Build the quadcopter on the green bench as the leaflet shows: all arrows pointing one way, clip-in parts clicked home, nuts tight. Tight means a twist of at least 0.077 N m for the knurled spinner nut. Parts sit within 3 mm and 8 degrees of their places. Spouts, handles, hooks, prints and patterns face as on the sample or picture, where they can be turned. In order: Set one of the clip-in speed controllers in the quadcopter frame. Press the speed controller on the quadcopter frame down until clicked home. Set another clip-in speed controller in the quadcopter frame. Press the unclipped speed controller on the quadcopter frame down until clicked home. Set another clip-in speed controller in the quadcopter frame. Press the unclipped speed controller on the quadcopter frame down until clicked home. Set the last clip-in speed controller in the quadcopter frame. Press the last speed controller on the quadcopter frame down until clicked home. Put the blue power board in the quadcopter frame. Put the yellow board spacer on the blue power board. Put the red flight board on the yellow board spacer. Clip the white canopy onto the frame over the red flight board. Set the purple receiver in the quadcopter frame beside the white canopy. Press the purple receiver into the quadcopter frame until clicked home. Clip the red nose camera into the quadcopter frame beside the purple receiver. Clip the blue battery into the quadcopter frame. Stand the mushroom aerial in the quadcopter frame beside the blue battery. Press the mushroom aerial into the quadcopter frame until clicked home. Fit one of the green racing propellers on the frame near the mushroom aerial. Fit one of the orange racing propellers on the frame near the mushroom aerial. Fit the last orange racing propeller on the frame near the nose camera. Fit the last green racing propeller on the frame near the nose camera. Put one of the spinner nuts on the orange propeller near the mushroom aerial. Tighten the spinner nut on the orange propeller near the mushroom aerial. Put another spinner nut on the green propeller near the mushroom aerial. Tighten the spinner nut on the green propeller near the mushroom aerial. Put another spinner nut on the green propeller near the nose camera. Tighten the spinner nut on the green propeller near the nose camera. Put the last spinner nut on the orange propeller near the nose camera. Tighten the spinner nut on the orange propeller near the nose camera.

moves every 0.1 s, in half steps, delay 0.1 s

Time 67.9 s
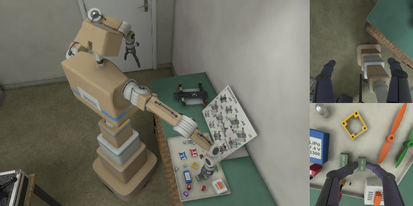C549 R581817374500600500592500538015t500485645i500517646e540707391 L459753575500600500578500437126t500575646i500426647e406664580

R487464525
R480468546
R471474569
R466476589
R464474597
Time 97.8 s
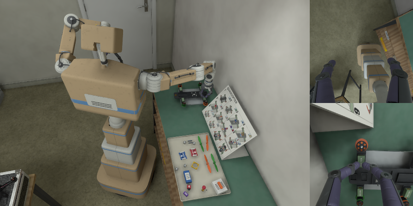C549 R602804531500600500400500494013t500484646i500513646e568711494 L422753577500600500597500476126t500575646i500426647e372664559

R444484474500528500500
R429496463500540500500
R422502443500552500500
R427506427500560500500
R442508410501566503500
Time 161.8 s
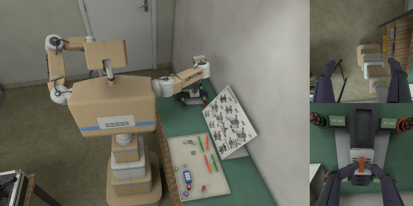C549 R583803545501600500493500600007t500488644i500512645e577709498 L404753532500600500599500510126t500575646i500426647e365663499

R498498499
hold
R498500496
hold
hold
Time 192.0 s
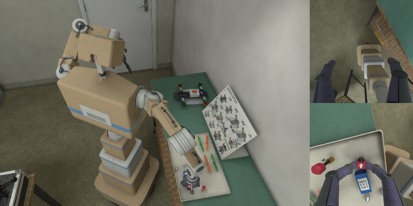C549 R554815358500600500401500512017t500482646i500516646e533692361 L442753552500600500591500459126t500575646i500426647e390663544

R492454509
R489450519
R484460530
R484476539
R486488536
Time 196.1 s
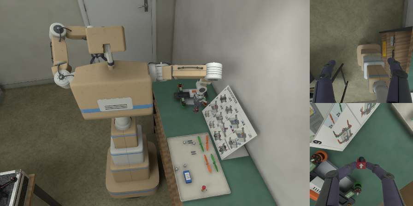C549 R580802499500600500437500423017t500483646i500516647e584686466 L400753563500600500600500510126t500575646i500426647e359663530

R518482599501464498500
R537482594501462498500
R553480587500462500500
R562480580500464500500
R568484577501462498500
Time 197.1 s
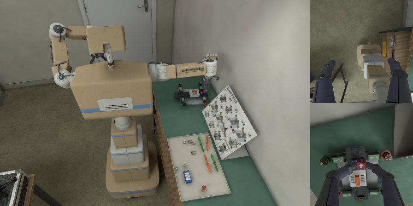C549 R603798543498600500498500400017t500483646i500516647e585705498 L400753563500600500600500510126t500575646i500426647e359663530

R513524513500488496500
R507516504
R503508499
hold
hold
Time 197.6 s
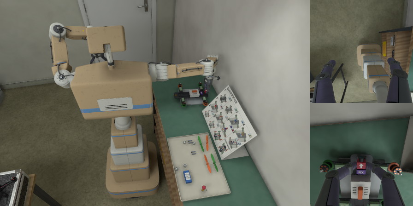C549 R607804547500600500507500400017t500483646i500516647e583710505 L400753563500600500600500510126t500575646i500426647e359663530

hold
hold
R497496498
R496496500
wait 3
R498498496t500519491i500473487
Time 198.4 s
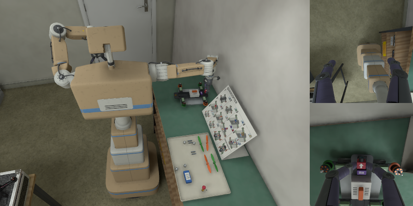C549 R607805548500600500507500400017t500483646i500516647e583710505 L400753563500600500600500510126t500575646i500426647e359663530

R497502494500502500500t500529484i500460476
R497506494t500531482i500457472
R498506496i500457471
R498506496
R498506496i500456471
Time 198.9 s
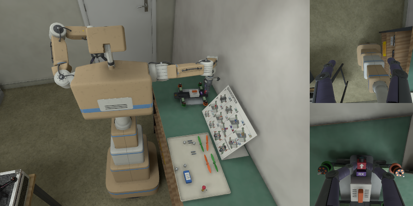C549 R607806547500600500506500400015t500484645i500516646e583711505 L400753563500600500600500510126t500575646i500426647e359663530

R498508496
R497508498
R497508498
R498512496
R498516496
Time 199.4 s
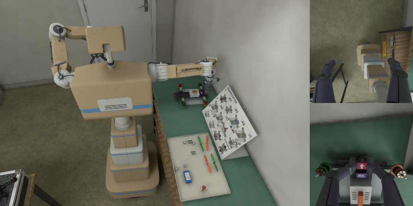C549 R607808547501600500506500400015t500485644i500516646e582712506 L399753563500600500600500510126t500575646i500426647e359663530

R498518496
R498522496
R497524498
R498526496
hold
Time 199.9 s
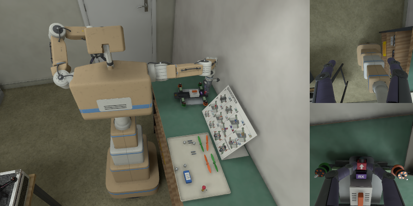C549 R607809547501600500506500400015t500485644i500516645e582713507 L399753562500600500600500510126t500575646i500426647e359663530

R501500498
R498500499
hold
hold
hold
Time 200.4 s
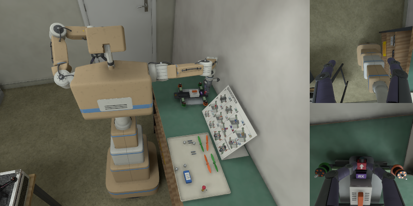C549 R607808547500600500506500400015t500484644i500516645e582713507 L400753563500600500600500510126t500575646i500426647e359663530

hold
R497500498t500520491i500469484
R497498498t500505499i500492498
R497498498502498501500t500499500i500501500
R497494498t500497500i500503500
R497482498t500497500i500503500
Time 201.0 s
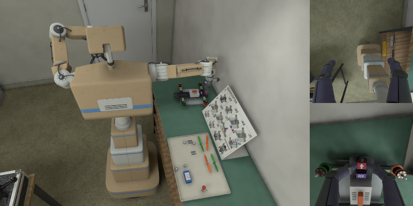C549 R607808547500600500506500400018t500483645i500518646e582712506 L400753563500600500600500510126t500575646i500426647e359663530

R496466495
R490454489
R480450479t500499500i500502500
R465462461t500497501
R451478441t500497501i500502500
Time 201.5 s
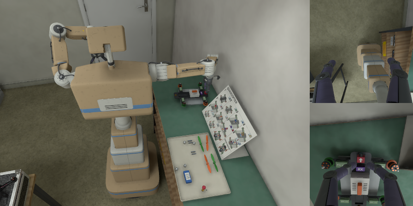C549 R605800546500600501507501400024t500480645i500521646e585707501 L400753563500600500600500510126t500575646i500426647e359663530

R435492425t500497501
R426498417
R422508412
R426518410
R437522402t500499500
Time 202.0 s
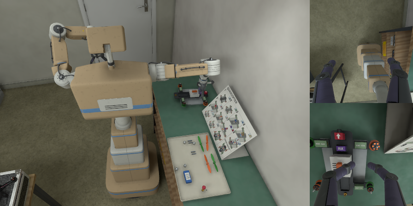C549 R589799527501600500507500400030t500477646i500523646e587694485 L399753563500600500600500510126t500575646i500426647e359663530

R454520401e495474458
R475516401
R491514409
R503510425
R506506443
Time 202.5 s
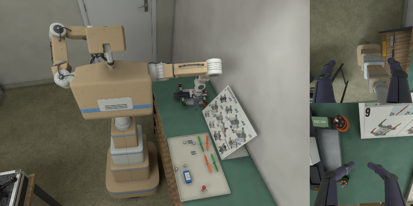C549 R580804503500600500507500400031t500476646i500523646e585686474 L400753563500600500600500510126t500575646i500426647e359663530

R504504458
R503502472
R502500485
R500498493
hold
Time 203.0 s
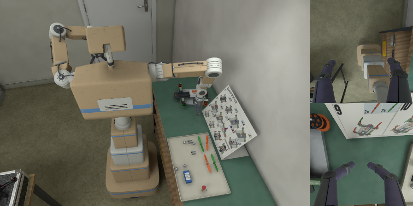C549 R581806493500600500507500400031t500476646i500523646e584684471 L400753563500600500600500510126t500575646i500426647e359663530

hold
B500500499
B498501492
B494503478
B490505461
B487507447
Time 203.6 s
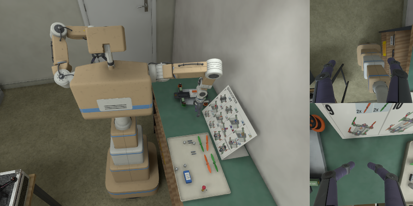C549 R581806488500600500504500400031t500476646i500523646e584684466 L402753563500600500600500507126t500575646i500426647e360663531

B485509436
B483510430
B483510427
B483510428
B485509435
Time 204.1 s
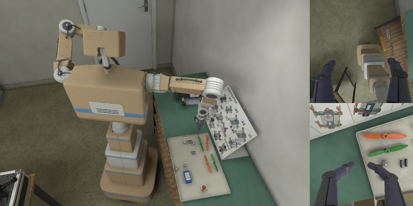C549 R577806449500600500481500402031t500476646i500523646e575684427 L419753562500600500599500484126t500575646i500426647e372663541

B487508446
B490506460
B494503476
hold
hold
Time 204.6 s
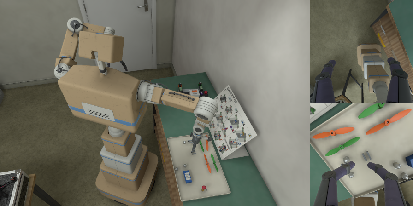C549 R568806420500600501465501406031t500476646i500523646e562684399 L432753559500600500594500467126t500575646i500426647e382663546

hold
R497496498
hold
hold
hold
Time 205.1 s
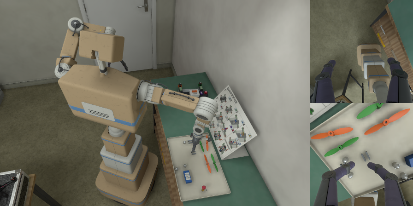C549 R568806420500600500464500407031t500476646i500523646e562684399 L433753559500600500594500467126t500575646i500426647e382663546

hold
R494498487500506500500t500495500i500506500
R488498470500514500500
R481500449500530500500t500496500
R475502432500544500500
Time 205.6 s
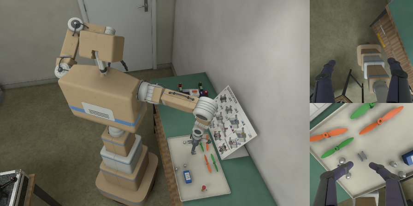C549 R567806416500600500458500409040t500471646i500528646e561683398 L433753559500600500594500467126t500575646i500426647e382663546

R471502415500552500500
R469500403500556500500e469492466
R465500398500556500500e463496460
R466500401500556500500e464498463
R468498409500556500500e463502464
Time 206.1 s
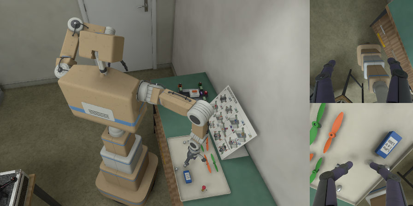C549 R559807392500600500421500439042t500470646i500529646e554681390 L433753559500600500594500467126t500575646i500426647e382663546

R474498422498554499500e458504461
R481502438498550499500e442512449
R483508450500544500500e434520447
R486512469500530500500e445524459
R491512483500514500500e467526473
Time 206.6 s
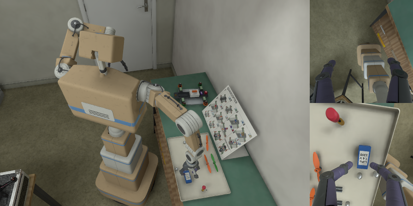C549 R554809375500600500402500480042t500470646i500529646e541683378 L433753559500600500594500467126t500575646i500426647e382663546

R497506494e487516487
hold
hold
hold
R498504499e493508496
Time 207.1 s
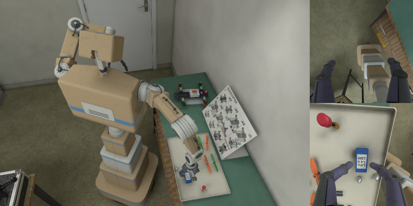C549 R554810374500600500401500483042t500470646i500529646e536686375 L433753559500600500594500467126t500575646i500426647e383663546

R497512498e489520491
R497516498e484526488
R497516501e484526488
R497514501e489524491
R497510498t500505500i500496500e494518494
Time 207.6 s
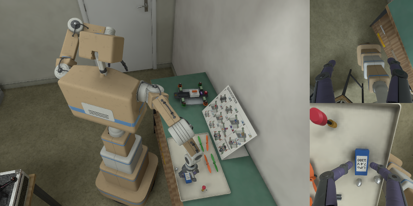C549 R554814374500600500401500483042t500470646i500529646e533691373 L433753559500600500594500467126t500575646i500426647e382664546

Re501512498
Rt500505500i500496500
Rt500504500i500496500
Rt500505500i500496500
Rt500503499i500495499
Rt500511496i500483494
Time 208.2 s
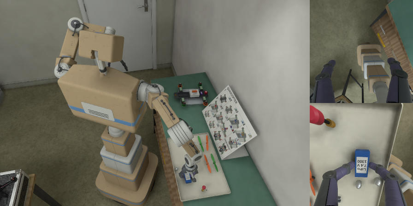C549 R554816374500600500401500483031t500477646i500525646e532693372 L433753559500600500594500467126t500575646i500426647e383663547

Rt500519492i500471488
Rt500520492i500469487
R498498499t500521492i500469487
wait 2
R499482502500502500500
R500468507
R503456523500506500500
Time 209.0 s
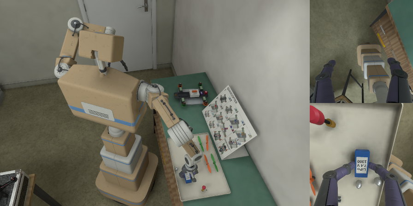C549 R554815374500600500401500483028t500478645i500523646e532692372 L433753559500600500594500467126t500575646i500426647e382663546

R508454546500512500500
R515462574500516500500e518480513
R521474594500520500500
R522484604500526500500
R522488608500530500500
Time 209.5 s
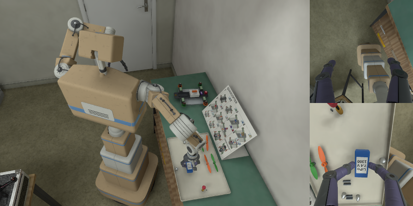C549 R557805389500600500400500495028t500478645i500523646e536686375 L433753559500600500594500467126t500575646i500426647e383663546

R522490608500532500500
R522490608500534500500e559526537
R521488605503534499500
R521488610503534499500
R515488609500534500500
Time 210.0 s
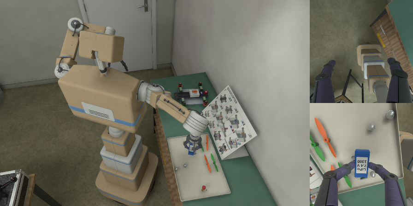C549 R564803418500600500403500523028t500478645i500523646e551691385 L433753559500600500594500467126t500575646i500426647e382663546

R510488613500536500500
R502488610500534500500
R496488609500534500500
R492486609500534500500
R490486608500534500500
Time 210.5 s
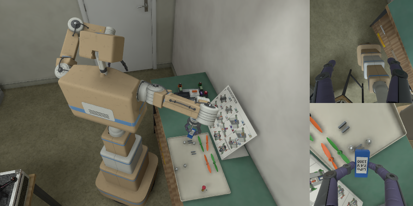C549 R566801447500600500414500551028t500478645i500523646e568698404 L433753559500600500594500467126t500575646i500426647e382663546

R490486612501536498500
R491486611501534498500
R491484613500534500500e520518607
R492484609500534500500
R493484607501534498500
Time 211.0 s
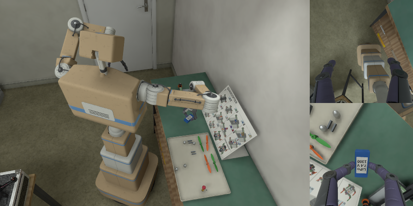C549 R564798477500600500434500575028t500478645i500523646e576706430 L433753559500600500594500467126t500575646i500426647e382663546

R490486608501534498500e493504610
R490488608500534500500e485492612
R492488612503534499500e478478612
R493490610503532499500e469480607
R493494607501532498500e458484610
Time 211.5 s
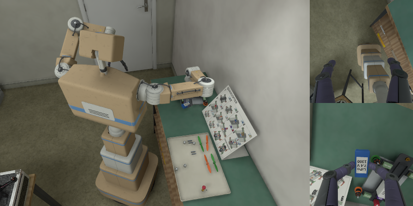C549 R563795506499600499460500592028t500478645i500523646e573705459 L433753559500600500594500467126t500575646i500426647e382663546

R492500609501530498500e447494610
R492506604501528498500e436506604
R492514595503524499500e432518595
R494522578501518498500
R494528557501512498500
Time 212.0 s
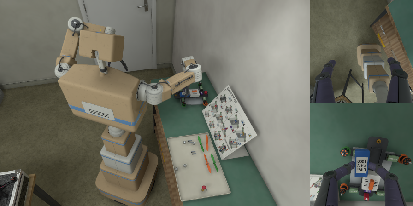C549 R561797534499600499485501599028t500478645i500523646e559704485 L433753559500600500594500467126t500575646i500426647e382663546

R496530535501508498500
R497526517503504499500
R497518505
R498508499
hold
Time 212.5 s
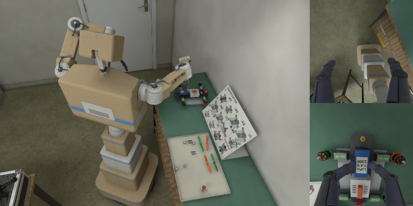C549 R561804544500600500492500600028t500478645i500523646e548711496 L433753559500600500594500467126t500575646i500426647e382663546

hold
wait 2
R497496494
R496494491
hold
hold
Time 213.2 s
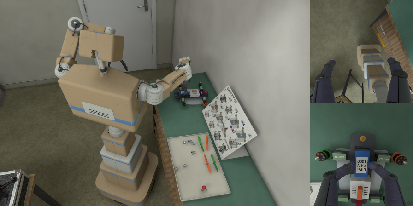C549 R561805544500600500492500600028t500478645i500523646e548711496 L433753559500600500594500467126t500575646i500426647e382663546

hold
R496498495t500529486i500459478
R495504497t500531485i500457476
R495506497t500531484i500456475
R496506495
R496506495
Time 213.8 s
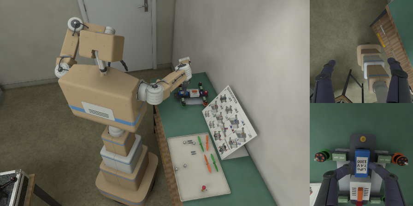C549 R561806544500600500492500600027t500479645i500523646e548712496 L433753559500600500594500467126t500575646i500426647e382663546

R498510496
R499512495
R500514496
R500514496
R500518496
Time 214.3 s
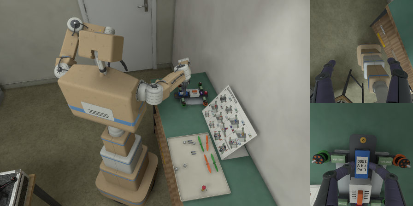C549 R560808544500600500492500600027t500479645i500523645e546713496 L432753559500600500594500467126t500575646i500426647e382663546

R498516496
R497520494
R497524494
R499528495
R497530494
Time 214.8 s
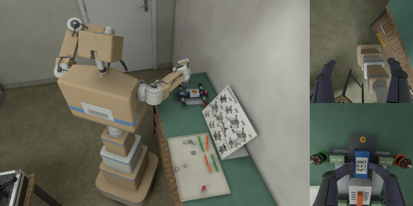C549 R560809544500600501492499600027t500478644i500522645e545715497 L432753559500600500594500467126t500575646i500426647e382663546

R501498498500500500500
hold
hold
hold
hold
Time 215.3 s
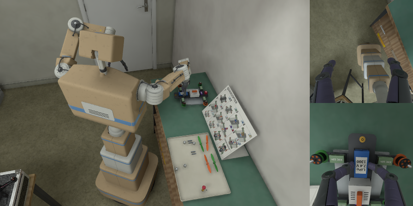C549 R561809544500600500492500600027t500477645i500521645e545714497 L433753559500600500594500467126t500575646i500426647e382663546

hold
Rt500520493i500472489
R499498497t500504499i500495499
Rt500498500i500501500
R500494496t500497500i500503500
R500482496t500498500i500503500
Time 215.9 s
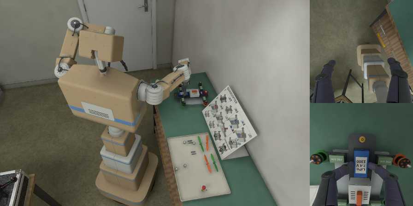C549 R561809544500600500492500600031t500475645i500522645e546714497 L433753559500600500594500467126t500575646i500426647e382663546

R499468495t500503500i500495500
R497456485t500517495i500476492
R497454470t500528489i500462481
R499460446500498500500t500528487i500463478
R502470422t500488506i500519509
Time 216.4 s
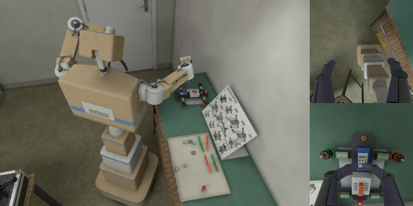C549 R561801542500600501492499600000t500490640i500503638e552709492 L433753559500600500594500467126t500575646i500426647e382663546

R504480403t500486506i500521510
R505484394e559484412
R503490388499498502500i500509502
R503496385
R504500386
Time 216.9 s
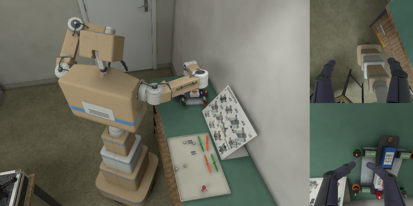C549 R563796518500600502491499600027t500477646i500521647e570704468 L433753559500600500594500467126t500575646i500426647e382663546

R506502387497498501500
R506504387
R505504389499498502500
R504504386
R504502386500498500500
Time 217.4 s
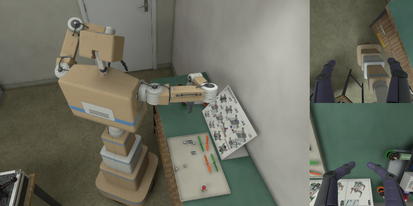C549 R565798488500600501490499599028t500477646i500522646e576705441 L433753559500600500594500467126t500575646i500426647e382663546

R504502386
R506502387
R507502390497498501500
R506500392e458492401
R505500389e446492399
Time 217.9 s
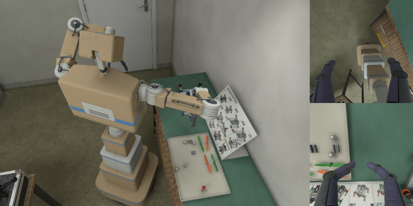C549 R567799459500600501488499599028t500477646i500522646e571703412 L433753559500600500594500467126t500575646i500426647e382663546

R503500388500498500500e440492402
R506500387
R505500385
R505498389
R506498387500498500500e431482440
